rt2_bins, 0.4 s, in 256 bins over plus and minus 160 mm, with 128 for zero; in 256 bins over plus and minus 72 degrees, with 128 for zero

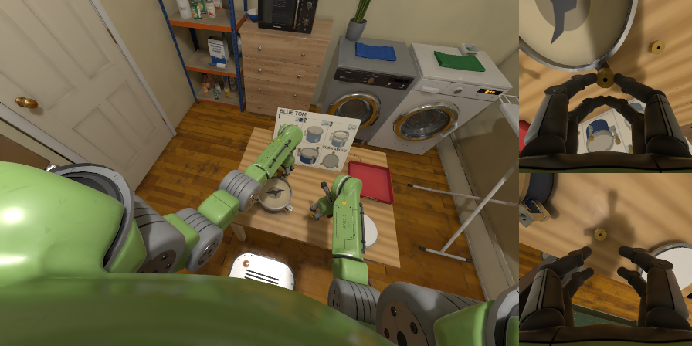R 399 -187 871, 0 0 -100, 47 -88 0, 37, tips 19 -27 146, 18 27 147, -18 26 147, -18 -27 147. L 574 26 872, 0 0 -100, 53 85 0, 21, tips 19 18 146, 18 -19 147, -18 -6 142, -18 6 142. Base. Camera 98 17 1618, 49 13 -86, 26 -97 0

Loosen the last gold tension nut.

0 128 128 128 128 128 128 180 128 128 128 128 128 128 128 128 128 128 128 128 129 139 128 128 128 211 243 128 131 129 128 125 129 128 126 129 128 130 129 128 128 128
